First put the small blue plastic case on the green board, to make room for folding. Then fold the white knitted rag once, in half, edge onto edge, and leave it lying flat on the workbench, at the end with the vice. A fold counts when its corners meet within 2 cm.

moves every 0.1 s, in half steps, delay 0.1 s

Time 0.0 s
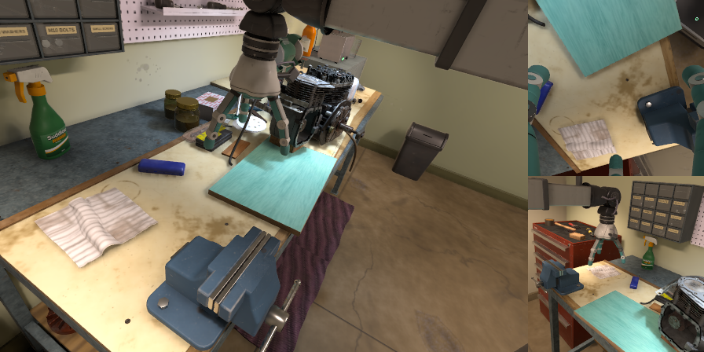C535 R502564372500600500515500401142t500418647i571541647m429541647e525503360

hold
R489500506t500504500i497498500m503498500
R470500515t500507500i494497500m506497500
R448500526500502500500t500510500i492495500m508495500
R433500535t500510500i491495500m509495500
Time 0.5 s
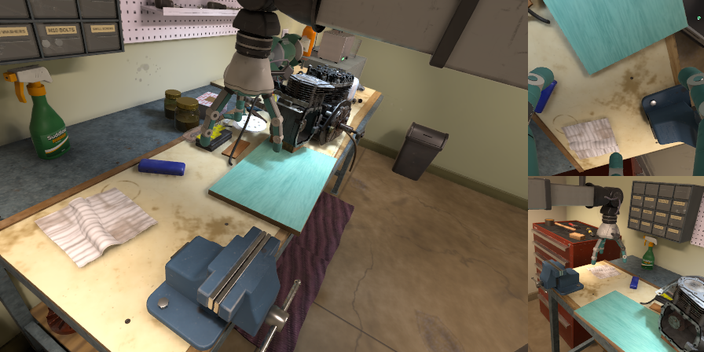C535 R498564375500600500515500401136t500424647i566538647m434538647e522503362

R422500541500502500500t500508500i491495500m509495500
R413500546500504500500t500506500i491495500m509495500
R410500549500504500500t500505500i491495500m509495500
R408500548500504500500t500506500i491495500m509495500
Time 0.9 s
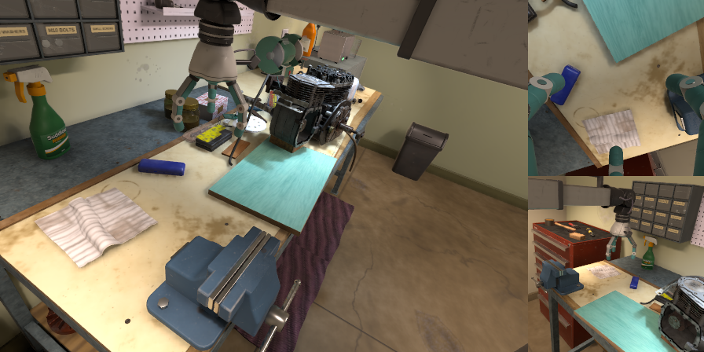C535 R480564384500600500513500401112t500434647i555532647m445532647e505503370

R413500546t500507500i491495500m509495500
R419500542500502500500t500507500i492495500m508495500
R430500538t500508500i497498500m503498500
R439500531499502502500t500508500i497498500m503498500
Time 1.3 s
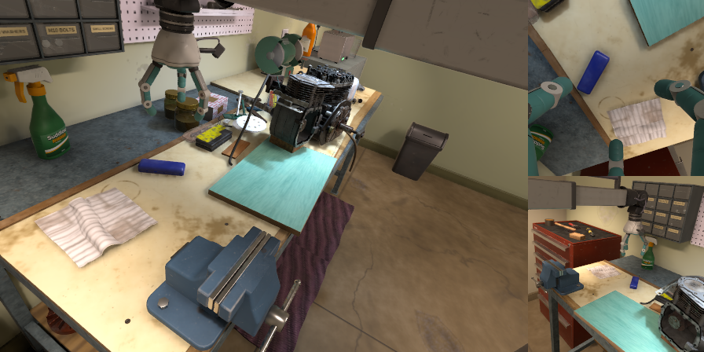C535 R462564393501600500511500401091t500443647i545526647m455526647e486503380

R452500526t500500499i495497499m505497499
R464500519502502501500t500509499i481489496m519489496
R477500512t500499500i500500499m500500499
R490500504t500502500i505503501m495503501
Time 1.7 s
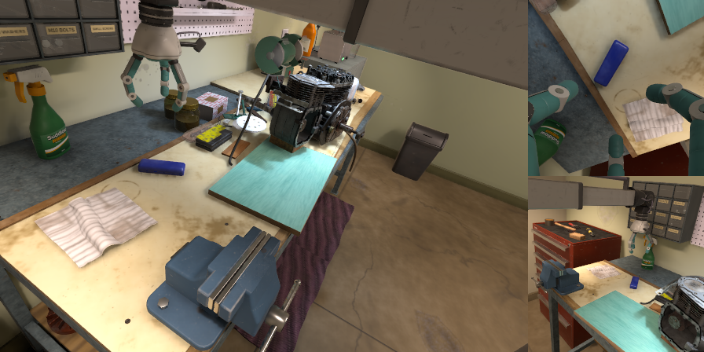C535 R452564398500600500510500400069t500450646i534520645m466520645e475503386

Rt500502500i507504501m493504501
Rt500501500i504502501m496502501
Ri502501500m498501500
R500504500t500499500
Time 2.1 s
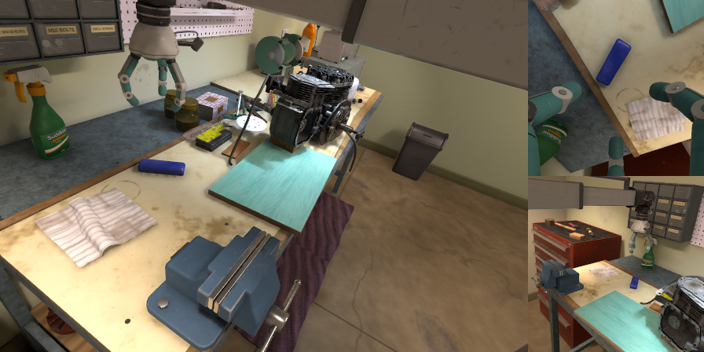C535 R451564398500600500510500400080t500451647i541524647m459524647e474503386

R500514500e501514503
R500528500e501528503
R500542500e501538503
R500552500e499544502
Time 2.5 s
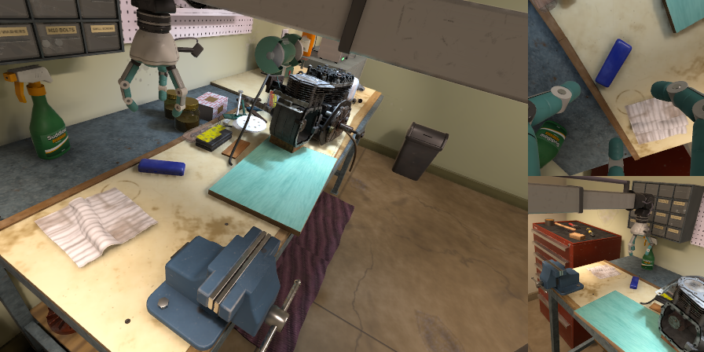C535 R451568398500600500510500400083t500450647i543525647m457525647e474506386

R500558500e499544502
R500558500e499544502
R500556500e499544502
R500556500e499544502
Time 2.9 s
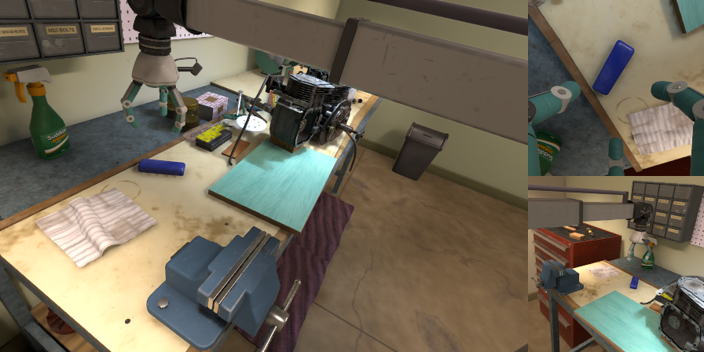C535 R451578398500600500510500400083t500450647i543525647m457525647e474516386

R500556500e499544502
R500558500e500544500
R500556500e500544500
R500556500e500544500
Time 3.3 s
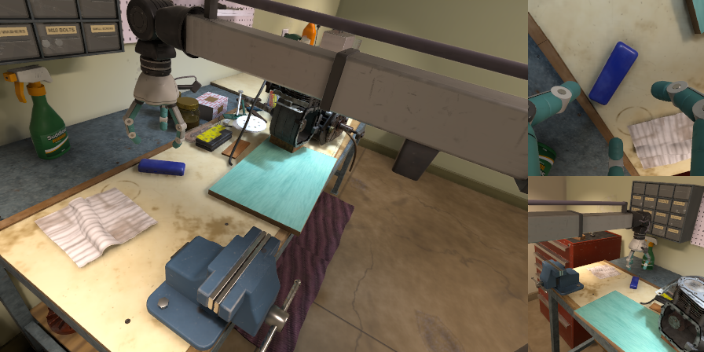C535 R451588398500600500510500400083t500450647i543525647m457525647e474526386

R501550498e500544500
R501538498e499538502
R500518500
hold
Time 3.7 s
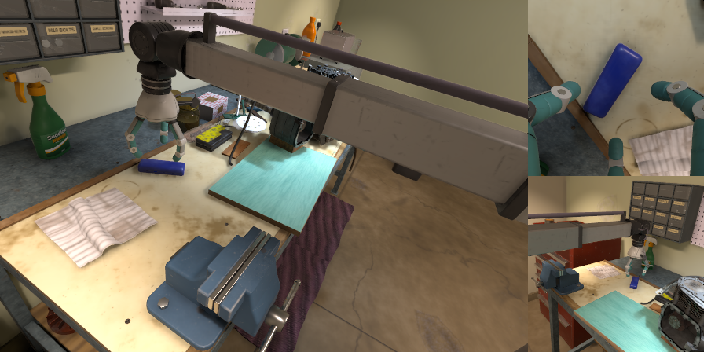C535 R451597398500600500510500400083t500450647i543525647m457525647e474535386

hold
hold
hold
R500504500
R500516500e499516502
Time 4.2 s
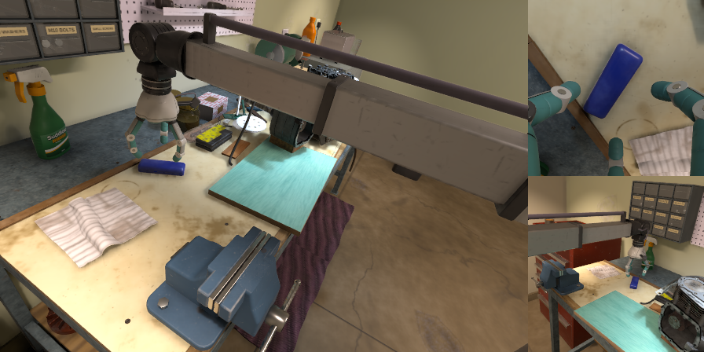C535 R451597398500600500510500400083t500450647i543525647m457525647e474535386

R500532500e499532502
R500544500e499542502
R500550500e499544502
R500546500e499544502
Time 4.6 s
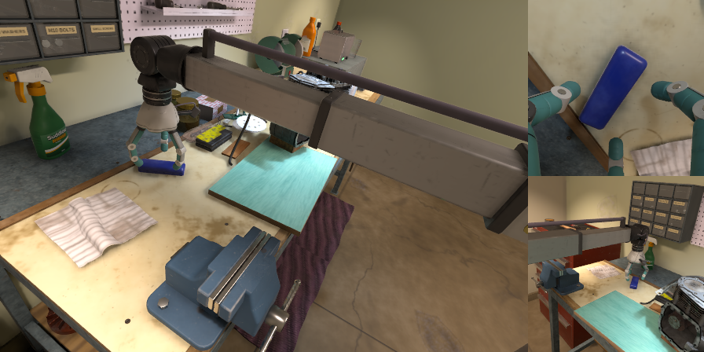C535 R451604398500600500510500400083t500450647i543525647m457525647e474541386

R500532500e499534502
R500514500e499514502
hold
hold
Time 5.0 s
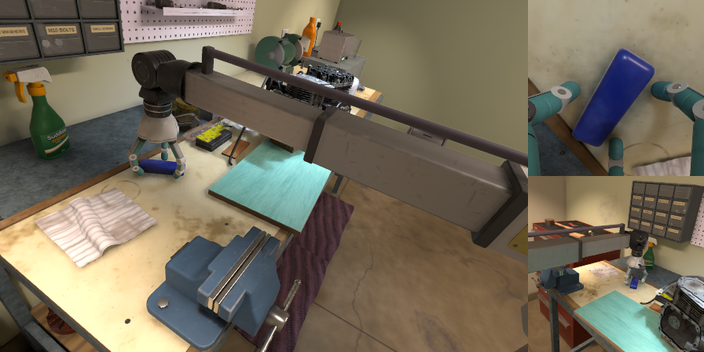C535 R451610398500600500510500400083t500450647i543525647m457525647e474548386

Rt500514500i490494500m510494500
Rt500514503i491495503m509495503
Rt500510504
Rt500511503i493496503m507496503
Rt500515501i492495502m508495502
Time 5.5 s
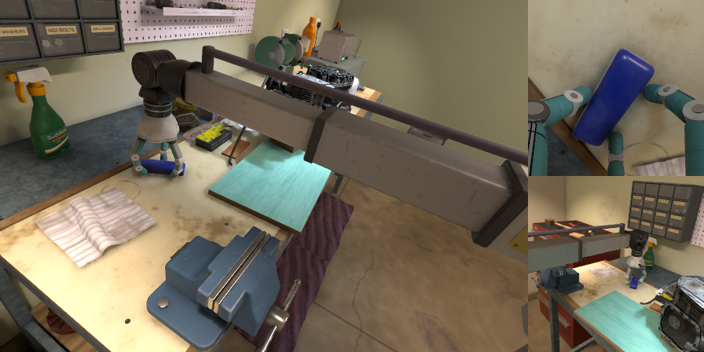C535 R451610398500600500510500400063t500463649i535520649m465520649e474548386

Rt500517499i490495501m510495501
Rt500518498i491494501m509494501
Rt500521496i491491500m509491500
Ri491488499m509488499
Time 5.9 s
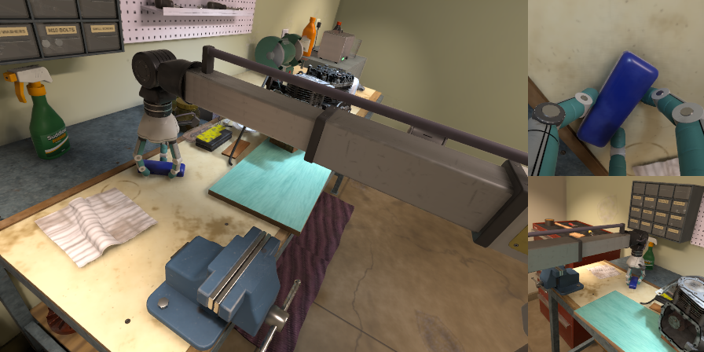C535 R452610398500600501510501400052t500471652i530521652m470521652e474548386

R499502497498500499500i492487498
Ri493487498m508487498
Rm507488498
R501500498
R501490498e502490501
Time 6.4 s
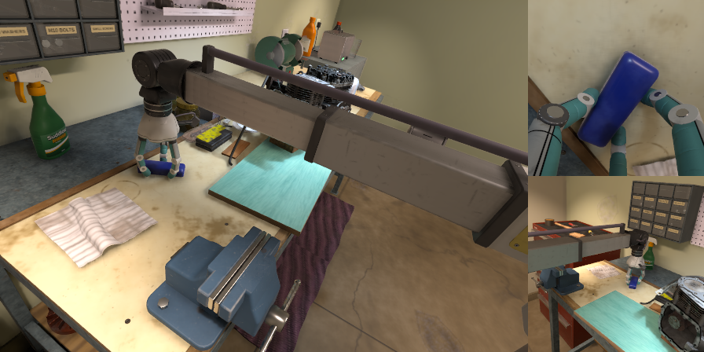C535 R452609398500600500509500400050t500471653i529521653m471520653e474548387

R501476498e500474500
R500460500e500462500
R500456500e500458500
R500466500e500468500
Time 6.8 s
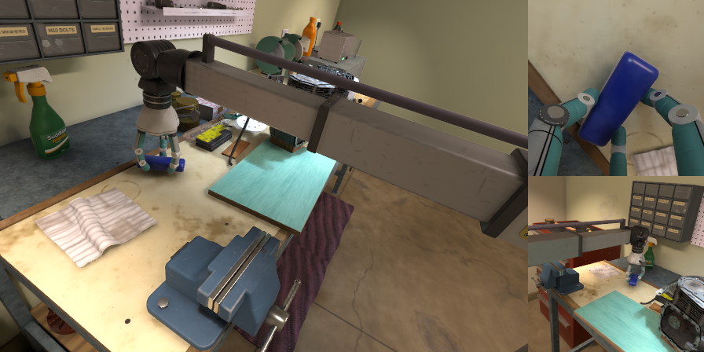C535 R452604398500600500510500400050t500471653i529521653m471521653e474543386

R500484500
hold
hold
hold
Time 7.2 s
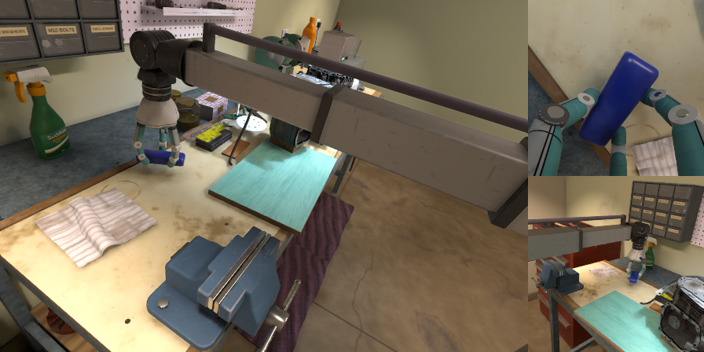C535 R451601398500600500509500400050t500471653i529521653m471521653e474539387

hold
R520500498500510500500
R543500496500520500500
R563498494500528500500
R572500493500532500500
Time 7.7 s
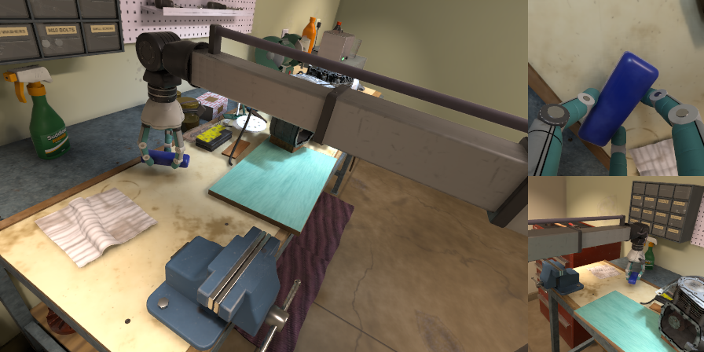C535 R456601398500600500502500400050t500471653i529521653m471521653e478539386

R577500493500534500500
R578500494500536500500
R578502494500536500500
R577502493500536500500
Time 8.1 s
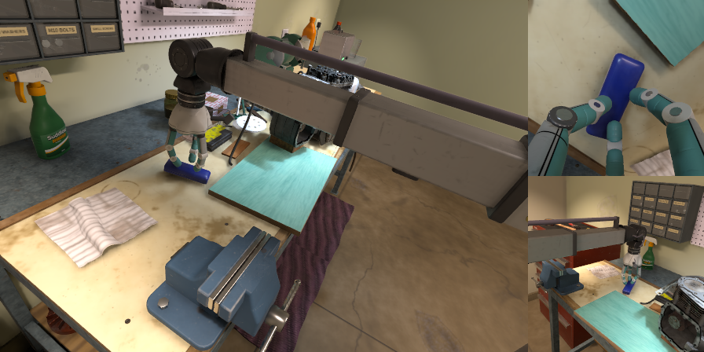C535 R472601397500600500477500403026t500488649i523510651m477510651e494539384

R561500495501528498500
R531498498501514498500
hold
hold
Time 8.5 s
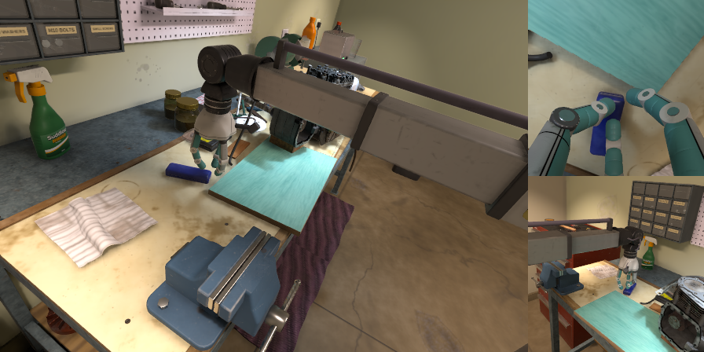C535 R485601396500600500458500409022t500490648i522508651m478509651e506539383

R500500500t500490498i506508498m494507498
hold
Rt500488499i506507498m494507498
Rt500483501i508506498m492506498
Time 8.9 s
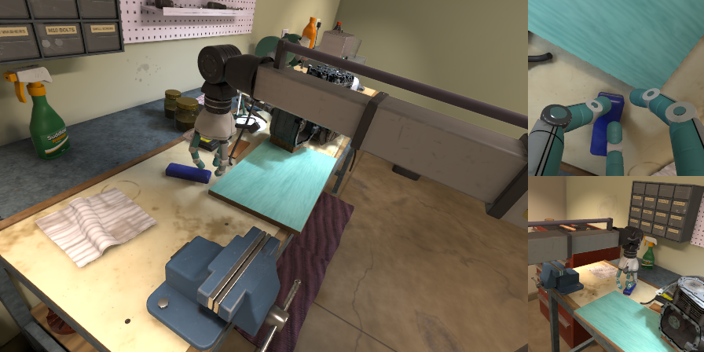C535 R485601396500600500458500409033t500483646i525513649m475513649e506539383

Rt500481501i510506498m491506498
Rt500480501i511506499m489506499
Rt500482499i512507499m488507499
hold
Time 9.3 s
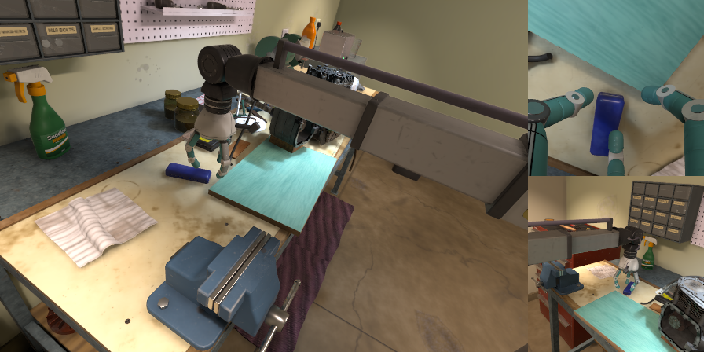C535 R485601396500600500458500409063t500462647i535520647m465520647e506539383

hold
hold
hold
hold
R478500500500488500500
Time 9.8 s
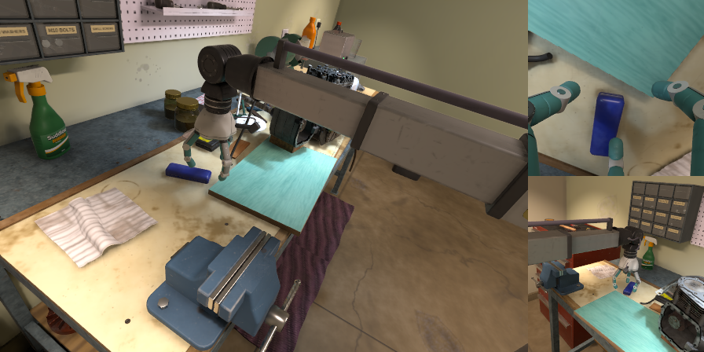C535 R485601396500600500458500409084t500450646i543525647m457525647e506539383

R456500501500476500500
R445500503500468500500
R445500503500468500500
R452500501500472500500
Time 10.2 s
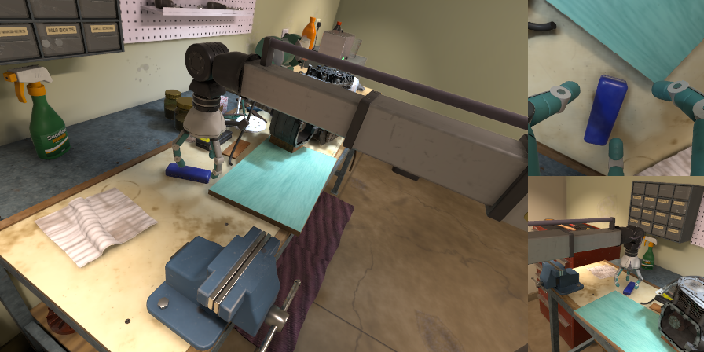C535 R477601396500600500472500404084t500450646i544525647m457525647e499539383

R462500502499478502500
R480500502499488502500
R493500501500496500500
hold
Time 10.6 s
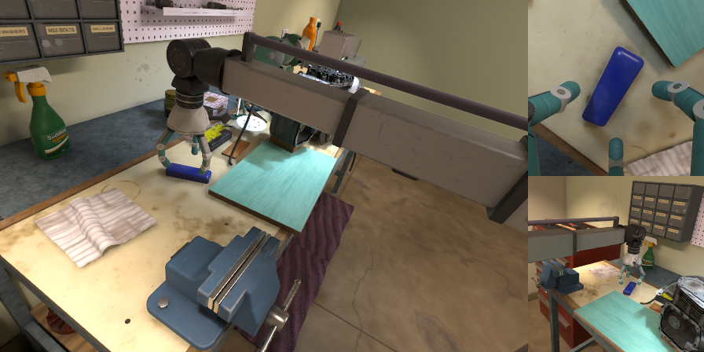C535 R469601397500600500488500401084t500450646i544525647m457525647e491539384

hold
R503504499
R500518500e503518499
R500534500e500534500
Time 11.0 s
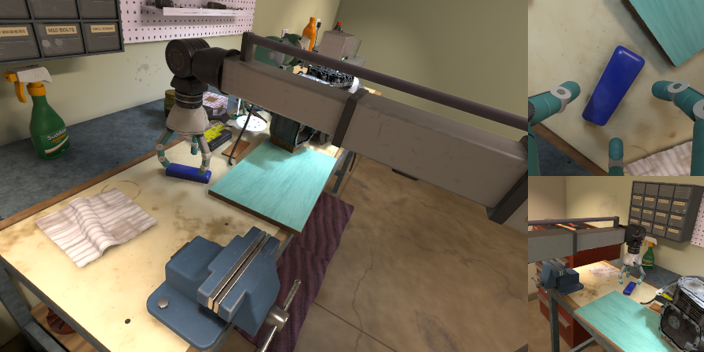C535 R469601396500600500489500401084t500450646i544525647m457525647e491539384

R500542500e500542500
R500536500e502536501
R500520500e500522500
hold
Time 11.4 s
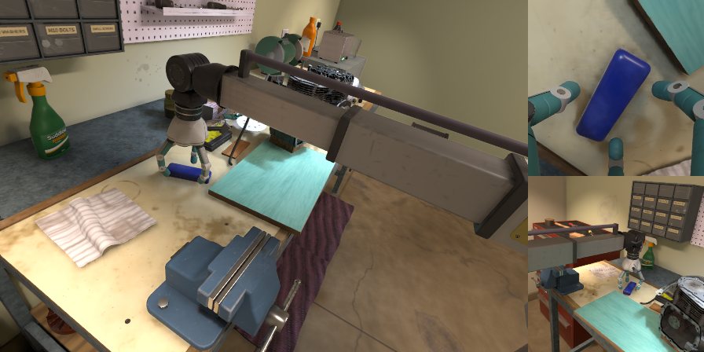C535 R469609396500600500489500401084t500450646i544525647m457525647e491547384

hold
hold
R500500500
Rt500501500i499499500m501499500
Rt500519501i487493501m513492501
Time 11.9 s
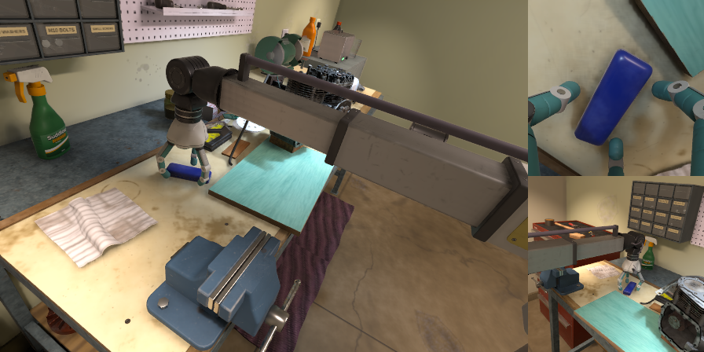C535 R469609396500600500489500401084t500450646i544525647m457525647e491548384

Rt500509505i493496504m507496504
Rt500509504i493496503m507496503
Rt500513502i492496503m508496503
Rt500518499i490494501m510494501
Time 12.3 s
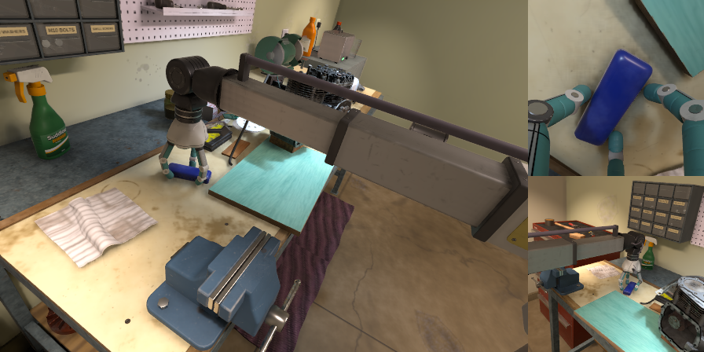C535 R469609396500600500489500401063t500462651i535520650m465520650e491548384

Rt500519498i489494500m511494500
Rt500520497i489492499m512491499
Rt500521495i489489498m511489498
Rt500520495i491487498m509488498
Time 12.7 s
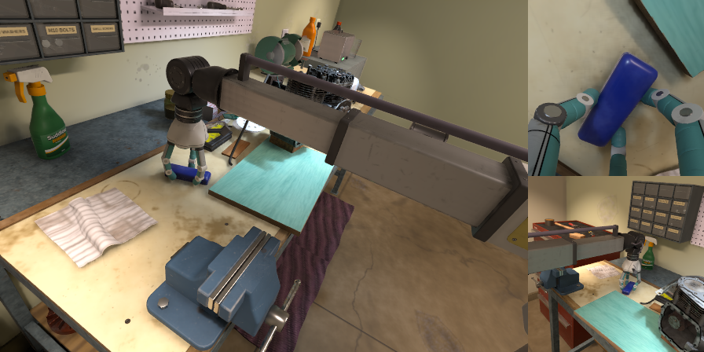C535 R469609397500600500488500401051t500472652i529521652m471521652e491548384

Rt500519495i492487498
Rm507488498
Ri493487498
hold
R500496500
R500482500e502482501
R500466500e502466501
R501456498e500458500
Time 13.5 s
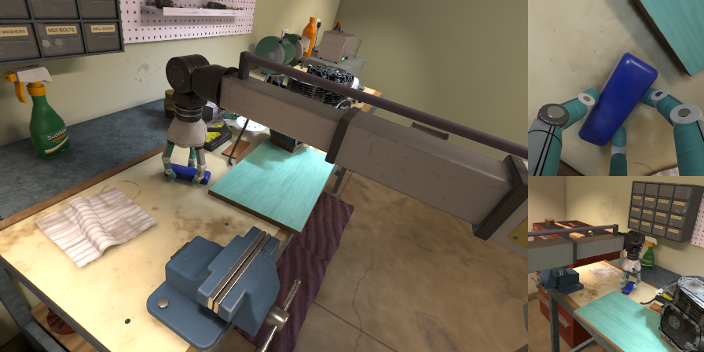C535 R469608397500600500489500401051t500472653i529521652m471521652e491546384

R500462500e500462500
R500476500e500478500
R500492500e500494500
hold
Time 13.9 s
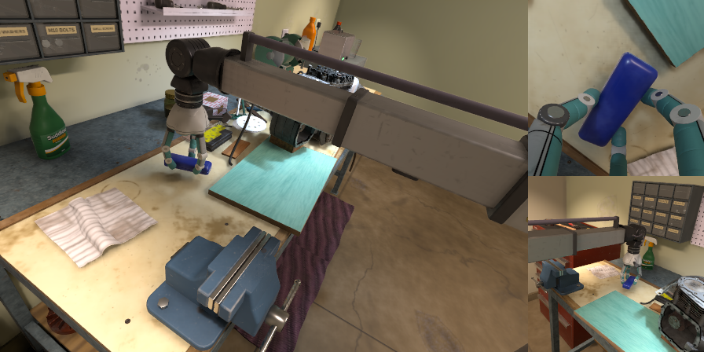C535 R469600396500600500489500401051t500472653i529521652m471521652e491539384

hold
hold
R522500499500512500500
R547500496500524500500
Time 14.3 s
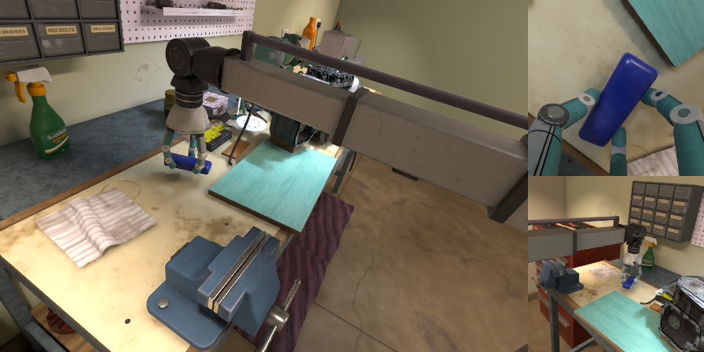C535 R469600396500600500489500401051t500472653i529521652m471521652e491539384

R565498495500532500500
R570500495500536500500
R574500494500538500500
R576500495500538500500
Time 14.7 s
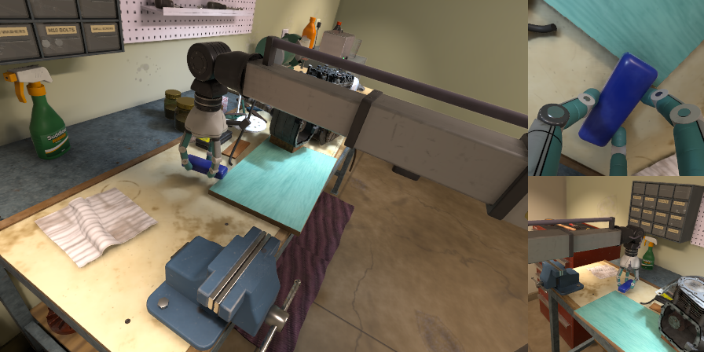C535 R481600396500600500467500406051t500472653i529521652m471521652e503539383

R574500494500536500500
R571500495501536498500
R573500496501538498500
R573500496500538500500
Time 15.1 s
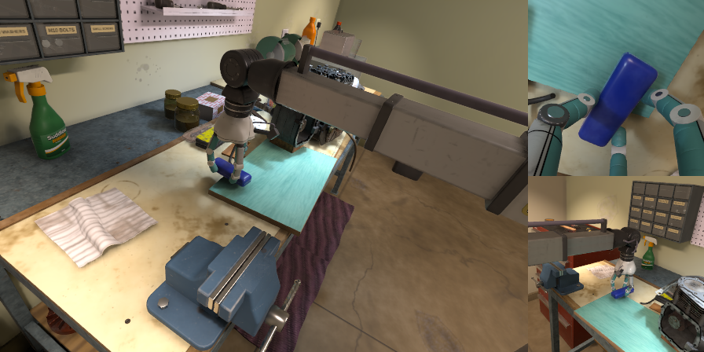C535 R498600395500600500442500419051t500472653i529521652m471521652e519539381

R570500495500536500500
R565500495500532500500
R552500496500526500500
R538500497500520500500
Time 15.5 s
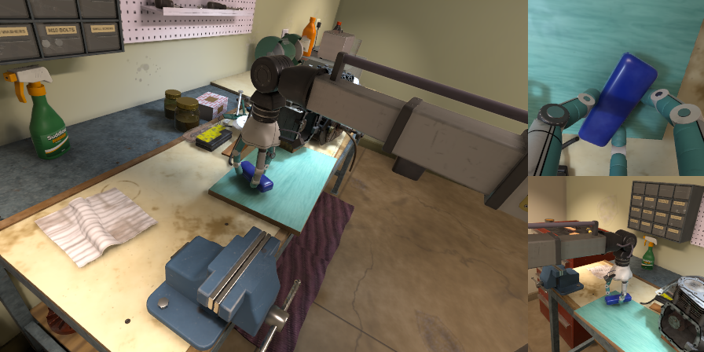C535 R513600394500600500422500437051t500472653i529521652m471521652e533539379

R522500499499512497500
hold
R500500500500500500500
hold
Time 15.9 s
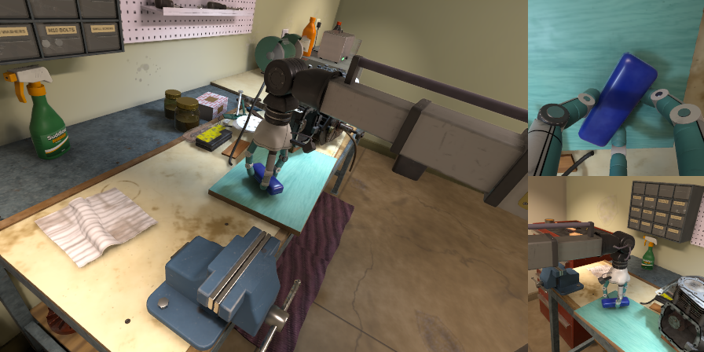C535 R518600394500600500416500445051t500472653i529521652m471521652e538539379

R500500500
R497510501e500510500
R500522500e500522500
R500528500e501528498
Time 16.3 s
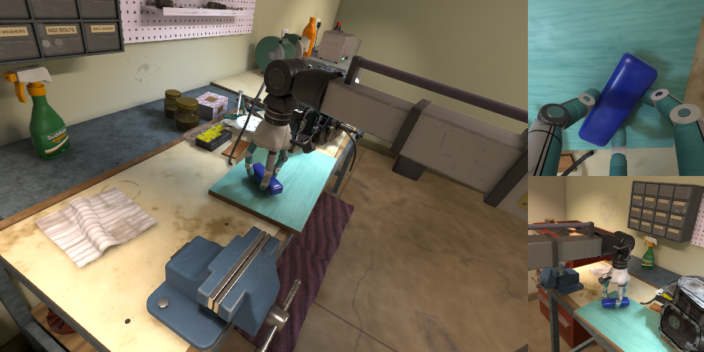C535 R518601394500600500416500445051t500472653i529521652m471521652e538539379

R500520500e500522500
hold
hold
hold
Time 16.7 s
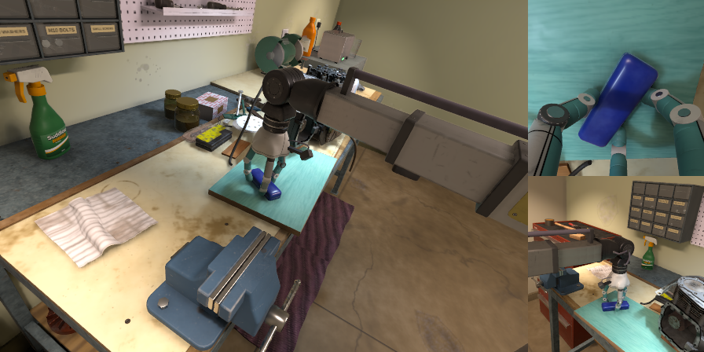C535 R518605394500600500416500445051t500472653i529521652m471521652e538544379

hold
Rt500488499i512507500m488507500
Rt500481500i516509500m484509500
Rt500472501i517510500m483510500
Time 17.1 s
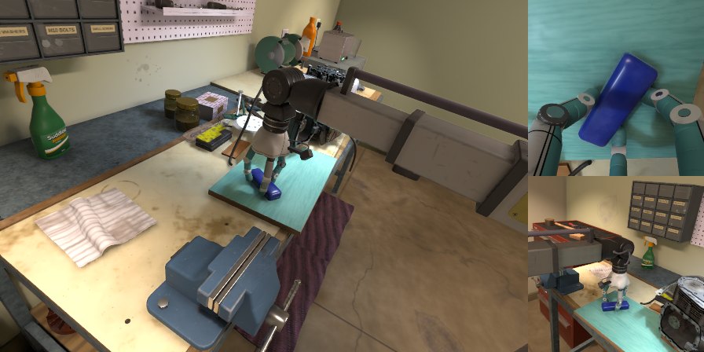C535 R518605394500600500416500445053t500471653i530522652m470522652e538543379

Rt500472499i509504498m491504498
Rt500472495i504500497m496500497
Rt500472493i503499498m497499498
Rt500473490i501498497m499498497
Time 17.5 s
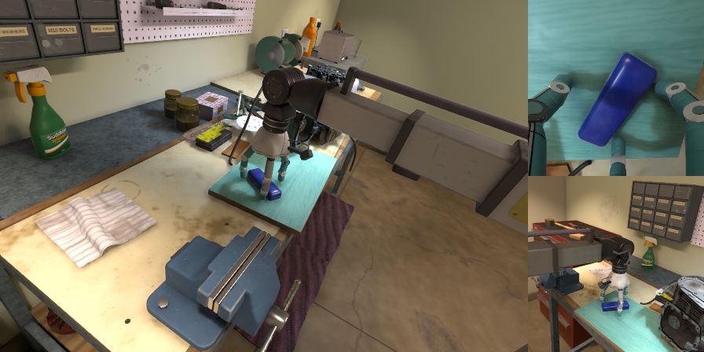C535 R518605394500600500416500445099t500436652i545529651m455529651e538543379

Rt500477490i499498498m501497498
Rt500483491i498497498m502497498
Rt500489494i496497498m503497498
Rt500492495i497498498m503498498
